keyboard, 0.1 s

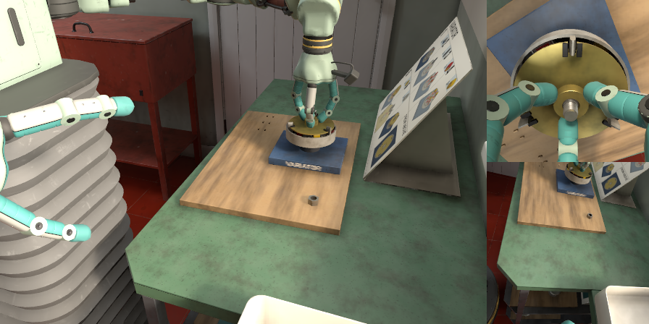R -183 208 362, 48 45 75, 78 18 -60, 142, tips 0 -82 147, 71 41 147, -71 41 147. L 143 391 822, 0 100 0, -30 0 -95, 26, tips 0 23 146, 17 -9 147, -18 -10 147. Base. Camera 1323, -1 52 85, 100 3 0

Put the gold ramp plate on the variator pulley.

L> r6 s1 z4 thumb 0 2 0 index 2 -1 0 middle -2 -1 0
